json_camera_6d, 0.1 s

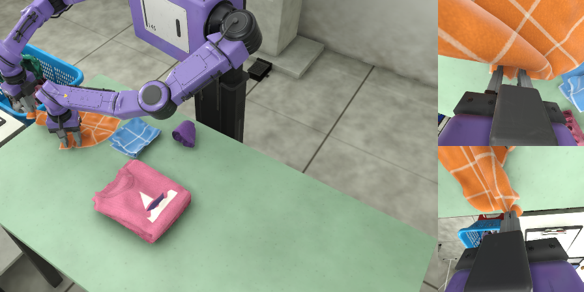R -626 -129 1346, 1 65 76, -47 67 -57, 2. L -490 -14 1357, 1 65 76, 99 -8 6, 33. Base. Camera 1835, 0 -65 -76
{"right": {"position": [-0.626, -0.129, 1.346], "rotation": [0.883, 0.354, -0.308, -0.469, 0.675, -0.570], "gripper": 0.002}, "left": {"position": [-0.490, -0.014, 1.357], "rotation": [-0.105, -0.756, 0.646, 0.994, -0.084, 0.063], "gripper": 0.033}, "base": [0.000, 0.000, 0.000]}

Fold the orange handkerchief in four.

{"right": {"position": [-0.626, -0.129, 1.346], "rotation": [0.883, 0.354, -0.308, -0.470, 0.675, -0.569], "gripper": 0.000}, "left": {"position": [-0.486, -0.011, 1.360], "rotation": [-0.105, -0.755, 0.647, 0.994, -0.090, 0.057], "gripper": 0.029}, "base": [0.000, 0.000, 0.000]}
